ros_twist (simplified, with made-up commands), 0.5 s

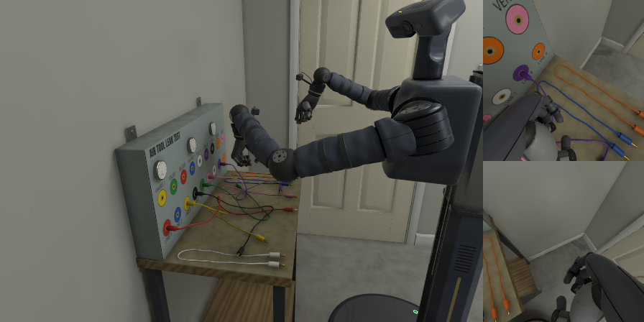R 466 -303 1050, -8 52 -85, 70 -58 -42, 11, tips 17 28 106, 17 66 108, 6 43 74, -10 40 66, -22 39 60. L 580 3 951, -54 -10 -83, -82 28 50, 12, tips 18 -28 106, 17 -66 107, 7 -44 74, -10 -40 66, -21 -39 59. Base. Camera 170 988 1369, 40 -85 -35, -91 -41 -5

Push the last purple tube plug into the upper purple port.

right_twist: {linear: {x: 0.000, y: 0.000, z: 0.000}, angular: {x: 0.00, y: 0.00, z: 0.00}}
right_gripper: {position: 0.011}
right_thumb: {thumb_x: 0.000, thumb_y: 0.000, thumb_z: 0.000}
right_index: {index_x: 0.000, index_y: 0.000, index_z: 0.000}
right_middle: {middle_x: 0.000, middle_y: 0.000, middle_z: 0.000}
right_ring: {ring_x: 0.000, ring_y: 0.000, ring_z: 0.000}
right_little: {little_x: 0.000, little_y: 0.000, little_z: 0.000}
left_twist: {linear: {x: -0.055, y: -0.003, z: -0.001}, angular: {x: -0.12, y: -0.24, z: -1.28}}
left_gripper: {position: 0.012}
left_thumb: {thumb_x: 0.000, thumb_y: 0.000, thumb_z: 0.000}
left_index: {index_x: 0.000, index_y: 0.000, index_z: 0.000}
left_middle: {middle_x: 0.000, middle_y: 0.000, middle_z: 0.000}
left_ring: {ring_x: 0.000, ring_y: 0.000, ring_z: 0.000}
left_little: {little_x: 0.000, little_y: 0.000, little_z: 0.000}
cmd_vel: {linear: {x: 0.000, y: 0.000}, angular: {z: 0.000}}
